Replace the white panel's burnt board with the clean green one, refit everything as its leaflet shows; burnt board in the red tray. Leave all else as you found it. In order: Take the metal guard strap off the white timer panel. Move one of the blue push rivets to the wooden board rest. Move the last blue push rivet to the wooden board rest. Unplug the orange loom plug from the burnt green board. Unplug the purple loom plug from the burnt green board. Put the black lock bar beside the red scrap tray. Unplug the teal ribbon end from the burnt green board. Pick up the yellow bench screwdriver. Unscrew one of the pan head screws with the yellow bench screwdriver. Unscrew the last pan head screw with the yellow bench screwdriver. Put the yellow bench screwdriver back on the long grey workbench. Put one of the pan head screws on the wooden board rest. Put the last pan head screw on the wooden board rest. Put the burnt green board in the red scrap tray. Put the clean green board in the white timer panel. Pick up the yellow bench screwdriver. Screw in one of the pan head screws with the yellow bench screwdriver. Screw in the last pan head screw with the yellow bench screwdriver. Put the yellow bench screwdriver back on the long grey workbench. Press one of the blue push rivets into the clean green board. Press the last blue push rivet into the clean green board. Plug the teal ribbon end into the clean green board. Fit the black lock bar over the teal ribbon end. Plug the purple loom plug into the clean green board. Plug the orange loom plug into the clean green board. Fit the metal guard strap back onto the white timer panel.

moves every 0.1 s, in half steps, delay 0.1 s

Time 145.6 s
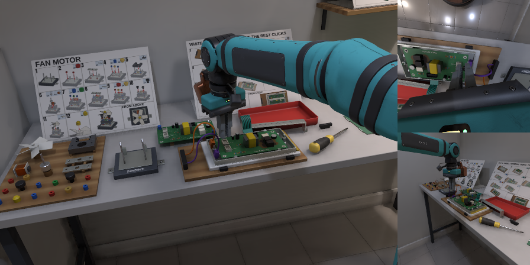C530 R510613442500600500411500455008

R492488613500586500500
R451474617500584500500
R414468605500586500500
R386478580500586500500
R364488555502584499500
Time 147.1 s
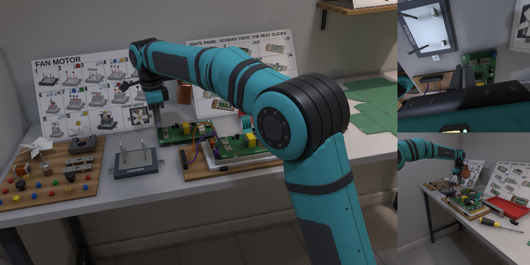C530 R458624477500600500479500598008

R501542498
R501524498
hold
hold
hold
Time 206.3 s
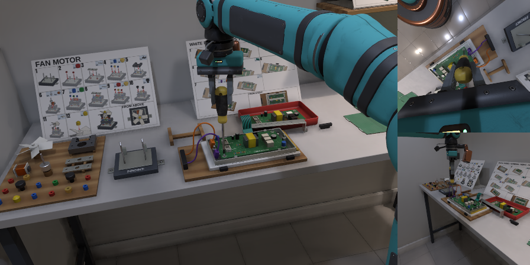C530 R508590443500600497400500509031

R501496496500364500500
R501496496500362500500
R501498498500362500500
R501498498500362500500
R501496498500364500500
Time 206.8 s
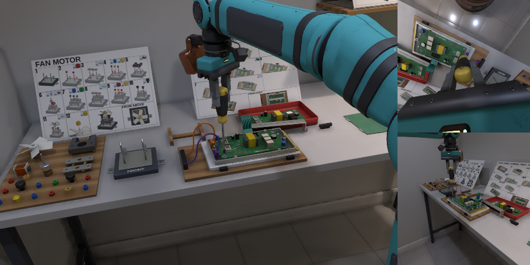C530 R508590442502600499441501419031

R503496495500364500500
R503496495500364500500
R503496495500364500500
R503496497500364500500
R503498497500362500500
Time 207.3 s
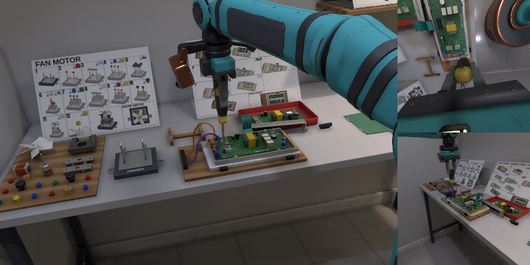C530 R508590442502600502537501407031

R503498497499362498500
R503498497499366498500
R504504499499400498500
R502512499500444500500
R501512498
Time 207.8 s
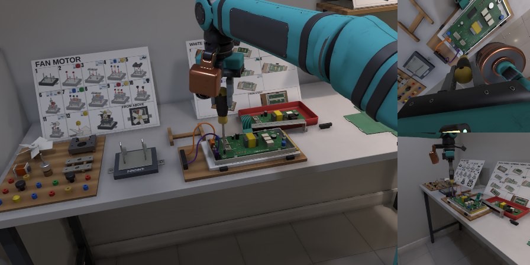C530 R509590442501600503596500473031

R501508498
R501504498
hold
hold
R501504498500546500500
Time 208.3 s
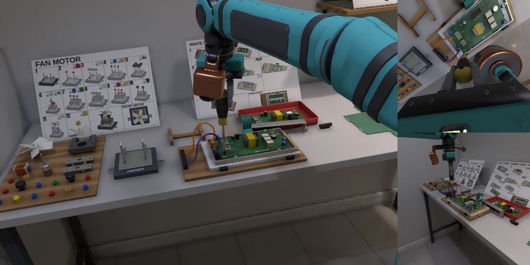C530 R509591442500600503597501478031

R501504498500592500500
R501504498498626501500
R500502500498636501500
R500502500498638501500
R499502498500638500500
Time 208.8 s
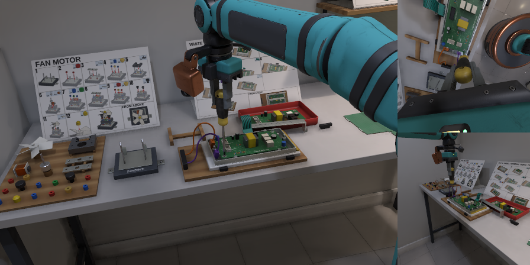C530 R508592442502600502559500419031

R501502498500638500500
R501502498500638500500
R502502499500638500500
R502502499500638500500
R501502498500640500500
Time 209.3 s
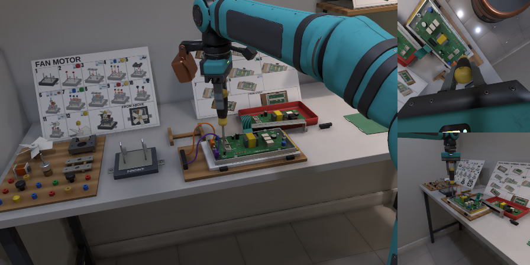C530 R508592442503600499463500407031

R501502498500640500500
R501502498502640499500
R502502499500638500500
R502502499500638500500
R502502499500640500500
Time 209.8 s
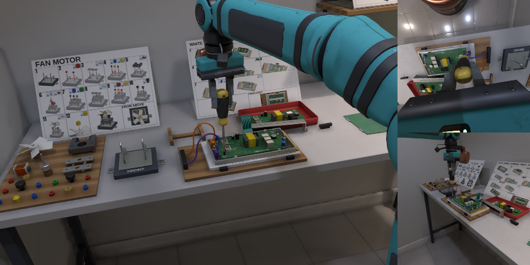C530 R509592442500600497401500483031

R501502498502640499500
R501502498502640499500
R501502498502640499500
R502502499500632500500
R502502499500606500500
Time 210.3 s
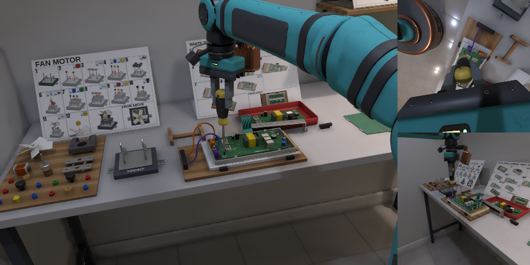C530 R509592442498600498433500574031

R501498498500498500500
hold
hold
hold
hold
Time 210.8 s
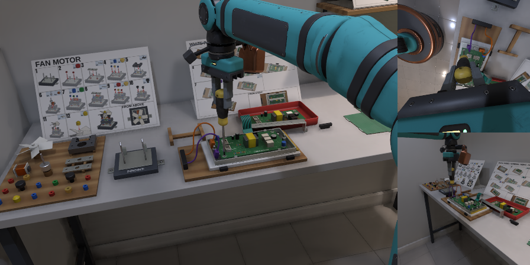C530 R509592442498600498439500580031

R501482498500492500500
R501466498500480500500
R505446496502446501500
R510436499504412501500
R526448509504386501500
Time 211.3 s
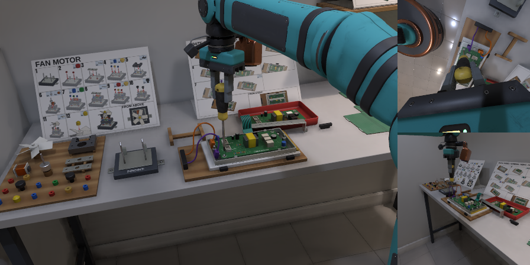C530 R509586442498600498425500567031

R541462519504376501500
R555480530504376501500
R562490534504376501500
R568496538504378499500
R568496540504376499500
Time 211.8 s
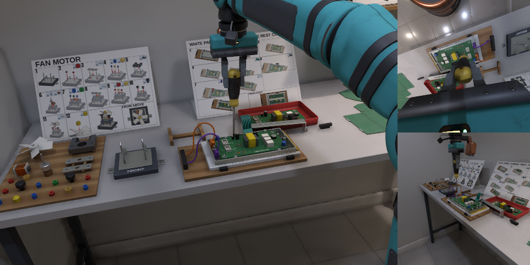C530 R518580448498600499402498482031

R568496540504378499500
R568496540502378499500
R568498540501378498500
R566498541501376498500
R566498541503376497500
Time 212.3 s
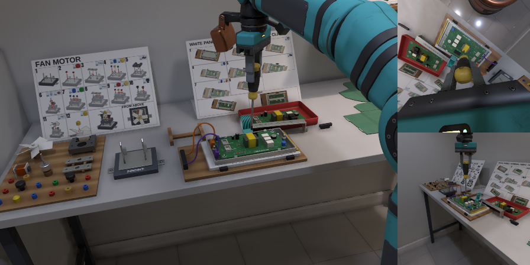C530 R533580457500600500454500411031

R564496541503378497500
R564498541501378498500
R560502541501376496500
R555508538501374496500
R544518529501382496500
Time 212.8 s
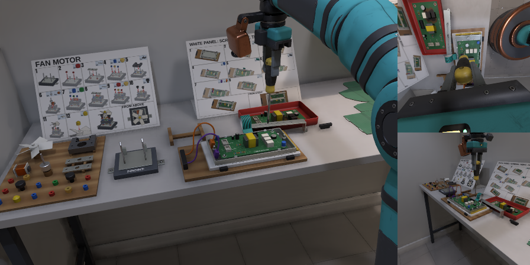C530 R546581466500600502543501410031

R528528519501394496500
R515526508501426496500
hold
hold
hold
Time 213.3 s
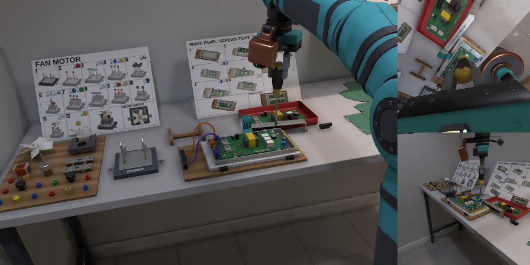C530 R551585470502600503586500449031

R499496498500498500500
hold
hold
R501498498
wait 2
R501498496
hold
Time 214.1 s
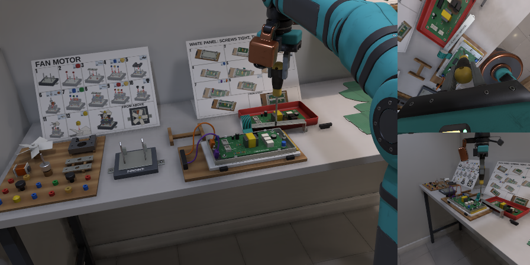C530 R551585470502600503587500450031

hold
hold
R495510506501500502500
R489522512501502502500
R489532512
R493528506500508500500
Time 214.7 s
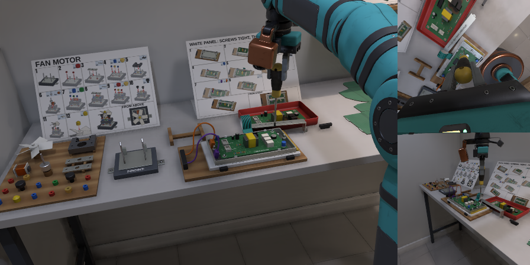C530 R550587471501600503586500450031

R498516501502546499500
R499506498500588500500
R500502500500620500500
R500502500498634501500
R500502500501638502500
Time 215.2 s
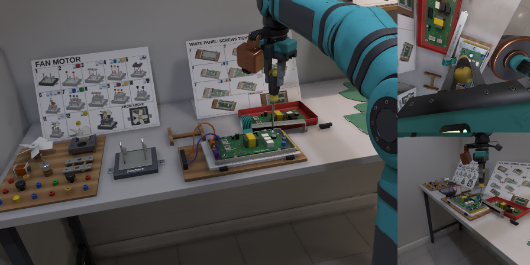C530 R549591472503600502559500419031

R501502498501638502500
R502502499500638500500
R500502500500638500500
R500502500500638500500
R502502499500638500500
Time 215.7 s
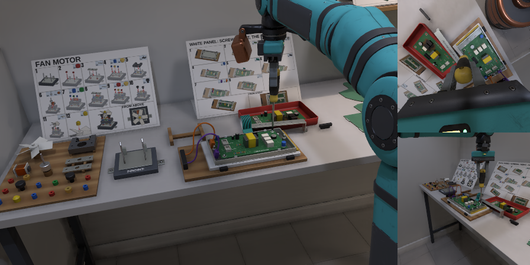C530 R549591472503600499462500407031

R502502499501638502500
R502502499501638502500
R502502499500638500500
R501502498500638500500
R501502498500638500500
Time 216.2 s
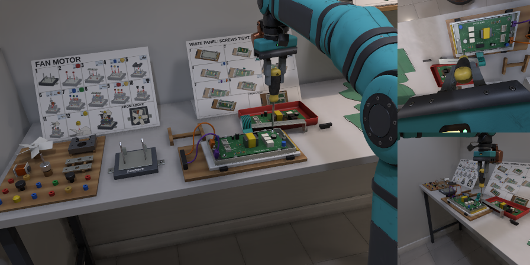C530 R549591472501600497401500484031

R501502498500638500500
R501502498500638500500
R501502498500638500500
R501502498500638500500
R501502498500638500500
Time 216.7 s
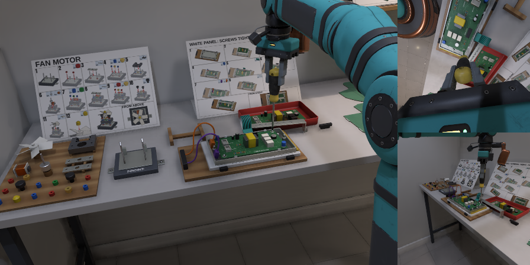C530 R549591472497600498435500576031

R501502498498638501500
R501502498500638500500
R501502498500636500500
R499502498500634500500
R499502498500600500500
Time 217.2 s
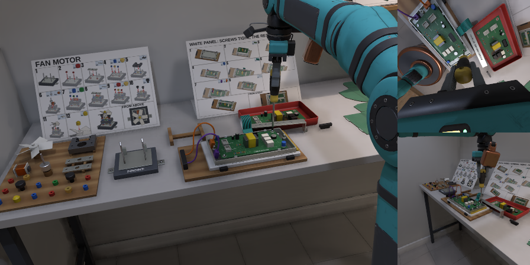C530 R549591472497600501530500595031

R499502498500558500500
hold
hold
hold
hold
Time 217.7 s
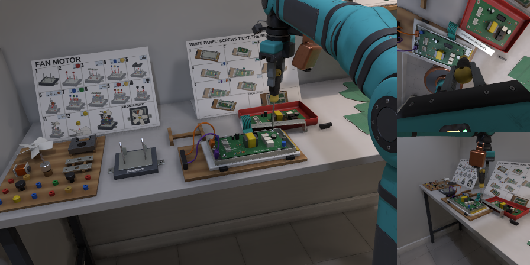C530 R549591472497600502569500573031

R501492498
R501486498500492500500
R501484498500454500500
R501488498500412500500
R500494500500380500500
R500496500500368500500
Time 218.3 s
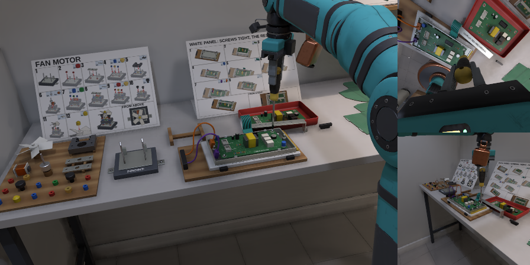C530 R549589472497600501551501586031

R500498500502364499500
R499498498502364499500
R499498498502364501500
R499496498500364500500
R500496500500364500500
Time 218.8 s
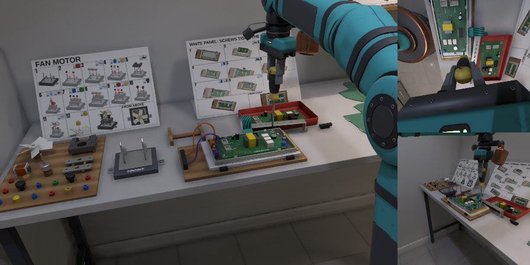C530 R549589472497600498455500589031

R499496498500364500500
R499498498500364500500
R499496496501364502500
R499496496501364502500
R499496496501362502500
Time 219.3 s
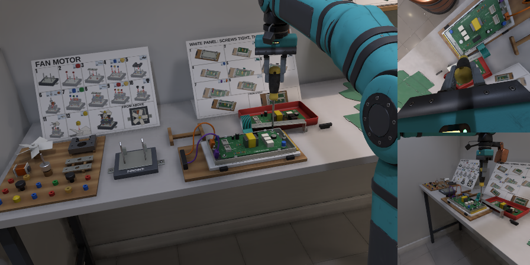C530 R549589472500600497400500509031

R501496496502362499500
R501498498502362499500
R501498498500364500500
R501498498500364500500
R501498498500364500500
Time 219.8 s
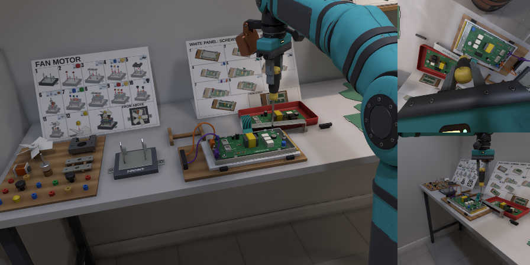C530 R548589472503600499440501420031

R501496496500364500500
R503496495500364500500
R503498497500364500500
R503498497500362500500
R501498498500366500500
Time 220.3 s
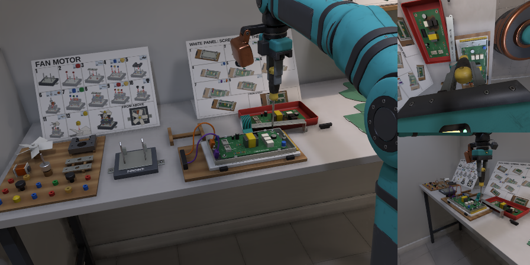C530 R549589472502600502537501407031

R501502498500400500500
R501510498
R501512498500516500500
R499508498500576500500
R499502498500616500500
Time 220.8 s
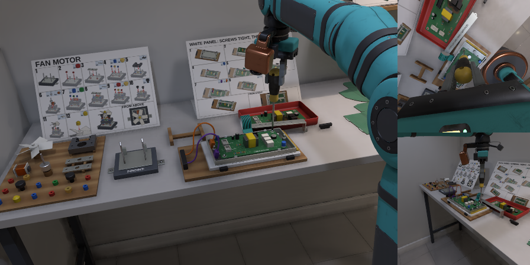C530 R549591472501600503583501444031

R499502498498632501500
R500502500500636500500
R499502498500638500500
R500502500500638500500
R500502500500640500500
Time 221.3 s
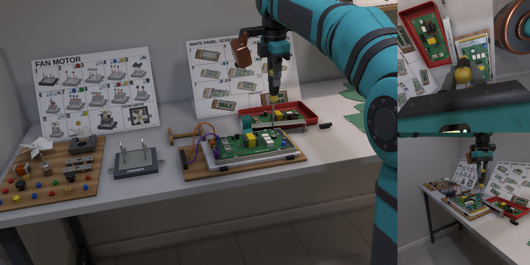C530 R549591472503600501506501400031

R502502499500640500500
R502502499500638500500
R502502499500638500500
R502502499500638500500
R501502498500640500500
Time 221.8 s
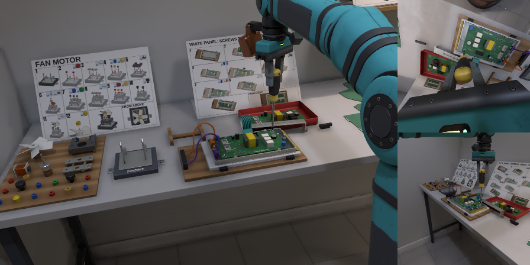C530 R549591472502600498418500443031

R501502498500638500500
R501502498500638500500
R501502498500638500500
R501502498500640500500
R501502498500640500500
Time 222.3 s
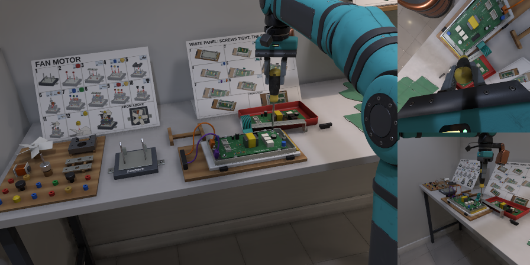C530 R549591472499600497408500540031

R501502498498638501500
R501502498498638501500
R499502498498638501500
R499500498498638501500
R499500498498638501500
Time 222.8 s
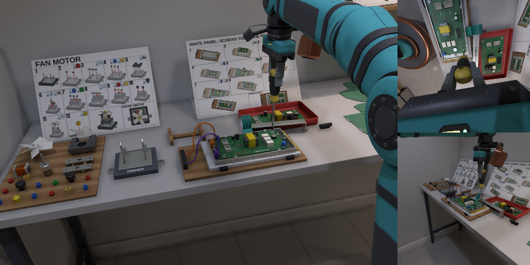C530 R549591472496600500486500599031

R499500496498638501500
R501500496500610500500
R501500496500566500500
R501500498
hold
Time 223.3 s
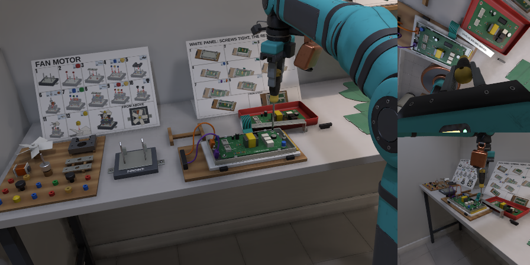C530 R549591472497600502567500575031

hold
hold
R499494498
R499486498500494500500
R499486498500456500500
R501488498500412500500
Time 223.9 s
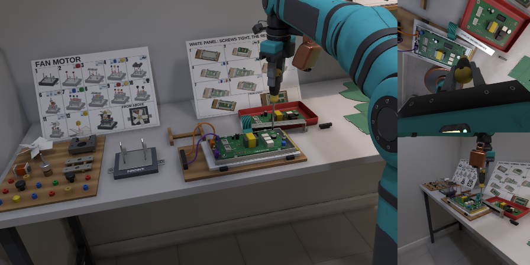C530 R549591472497600502568501573031

R502494499500378500500
R500496500502366499500
R500496500502364499500
R499496498502364499500
R499498498500364500500
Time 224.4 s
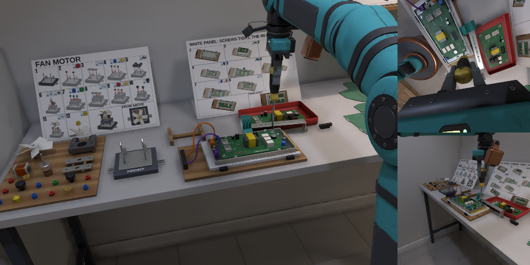C530 R549590472497600499494500600031

R499498498500364500500
R499498498500364500500
R499496498502364501500
R499496498502364501500
R499496496501362502500
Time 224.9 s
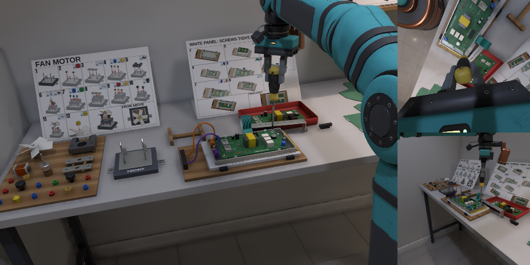C530 R549590472499600497412500548031

R499496496500362500500
R499498496500362500500
R499498498502364499500
R501498496500364500500
R501496496500364500500
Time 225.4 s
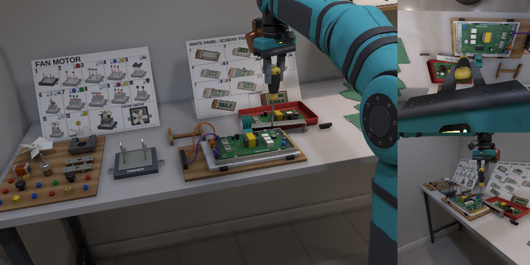C530 R548590472502600498413500450031

R501496496500364500500
R501496498500364500500
R501498498500364500500
R503498497500362500500
R503498497500362500500
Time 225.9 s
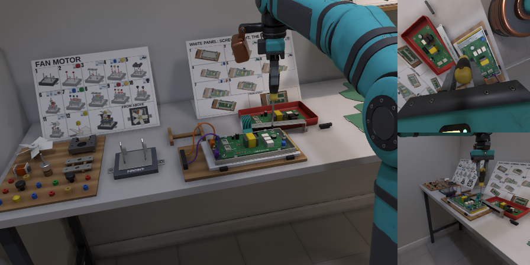C530 R548589472503600501497501400031

R503496497500362500500
R501496498500366500500
R501504498500400500500
R501512498500448500500
R501514498500516500500
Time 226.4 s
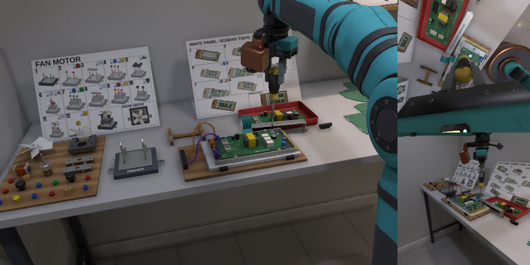C530 R549590472501600503581501441031

R499506498500576500500
R499504498498616501500
R500502500498632501500
R499502498498638501500
R499502498500638500500
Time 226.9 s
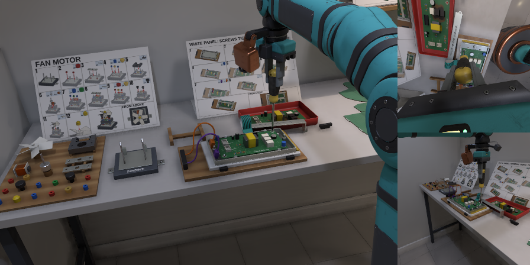C530 R549591472503600502545501411031

R499502498500638500500
R500502500500638500500
R500502500498640501500
R502502499500640500500
R501502498500638500500
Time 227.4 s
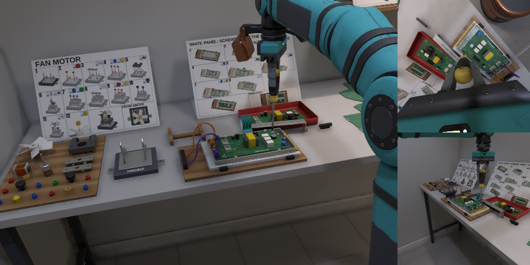C530 R549591472503600499448500415031

R501502498500638500500
R501502498500638500500
R502502499500640500500
R501502498500640500500
R501502498500638500500
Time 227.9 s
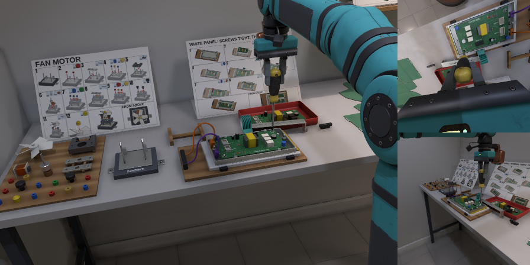C530 R549591472500600497400500500031

R501502498500638500500
R501502498500638500500
R501502498498638501500
R501502498498638501500
R501502498498640501500
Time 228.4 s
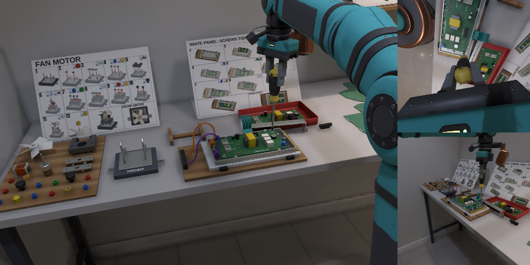C530 R549591472497600498448500585031

R499502498498640501500
R499502496498640501500
R499502496498638501500
R499502496500610500500
R499502498498566501500
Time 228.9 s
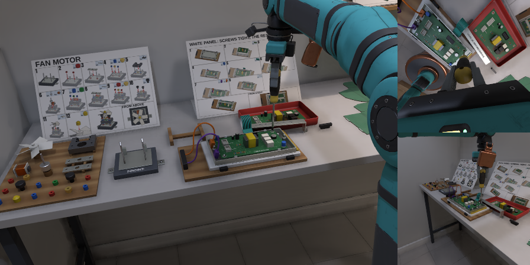C530 R549591472497600502546500589031

hold
hold
R501502498500502500500
hold
R501500498
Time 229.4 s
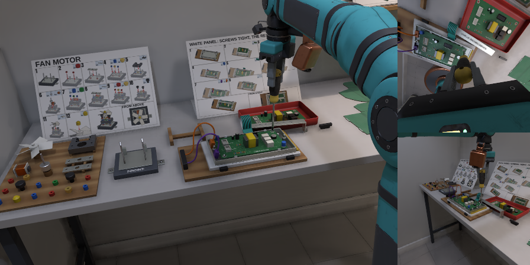C530 R549591472497600502569501572031

R501492498
R501486498500490500500
R501486498500452500500
R501490498500408500500
R500494500500378500500
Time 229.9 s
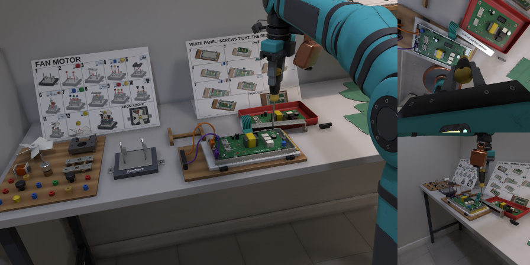C530 R549590472497600502563501578031

R500496500502366499500
R499496498502364499500
R499498498502364499500
R499498498502364499500
R500498500500364500500
